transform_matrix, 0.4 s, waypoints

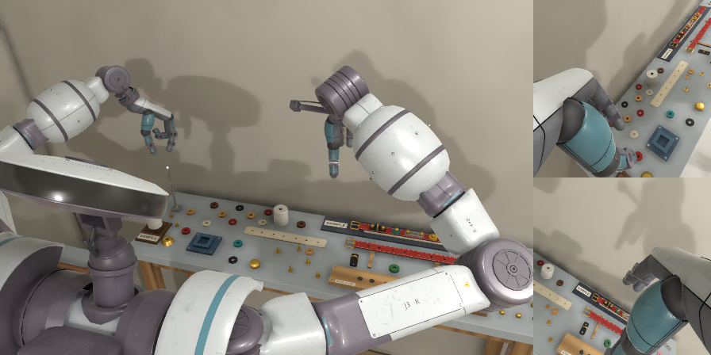R 652 -273 1302, 0 0 -100, 100 0 0, 119, tips 21 -14 152, 30 130 154, 6 130 155. L 772 311 1188, -32 -10 -94, -81 55 21, 17, tips 21 -32 154, 23 -84 155, 9 -54 93. Camera -344 -437 1934, 78 28 -57, 29 -95 -7
right matrix: -0.002 1.000 -0.001 0.652 1.000 0.002 0.000 -0.273 0.000 -0.001 -1.000 1.302; gripper: 0.119; thumb: 0.021 -0.014 0.152; index: 0.030 0.130 0.154; middle: 0.006 0.130 0.155
left matrix: -0.501 -0.805 -0.317 0.772 -0.828 0.553 -0.097 0.311 0.254 0.214 -0.943 1.188; gripper: 0.017; thumb: 0.021 -0.032 0.154; index: 0.023 -0.084 0.155; middle: 0.009 -0.054 0.093

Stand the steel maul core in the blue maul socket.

right matrix: -0.002 1.000 -0.002 0.652 1.000 0.002 0.000 -0.273 0.000 -0.002 -1.000 1.302
left matrix: -0.508 -0.848 -0.149 0.854 -0.820 0.529 -0.217 0.434 0.264 0.012 -0.965 1.118
